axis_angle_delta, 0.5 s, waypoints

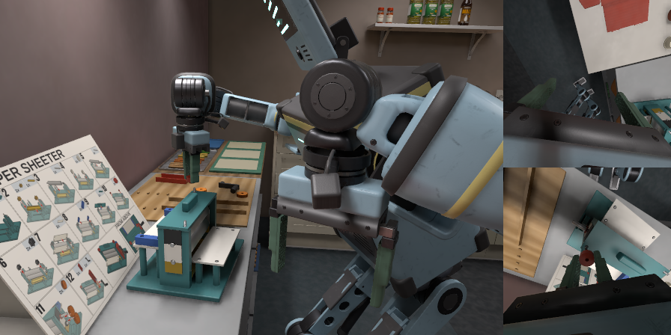R 440 -118 200, -1 0 -100, -37 93 0, 25. L 329 418 240, 0 0 -100, 70 -71 -1, 110. Base. Camera 506 747 471, -24 -93 -27, -97 24 3

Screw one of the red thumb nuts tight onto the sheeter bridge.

right position: -0.7 -0.2 -1.8; rotation: 0.54 -0.11 0.84 0.9; gripper: 2.0
left position: 0.0 0.0 0.0
base: 0.0 0.0 0.0
